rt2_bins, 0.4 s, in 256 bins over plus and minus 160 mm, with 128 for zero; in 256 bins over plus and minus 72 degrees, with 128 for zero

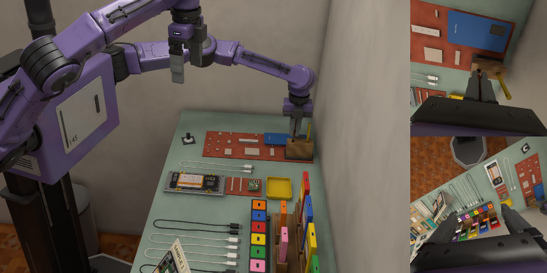R 419 60 493, 0 0 -100, 0 100 0, 94. L 627 481 108, 0 0 -100, 96 29 0, 7. Base. Camera 837 -819 955, -32 76 -56, 92 39 0

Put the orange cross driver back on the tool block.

0 128 128 128 128 128 128 0 128 128 115 128 128 128 255 128 128 128
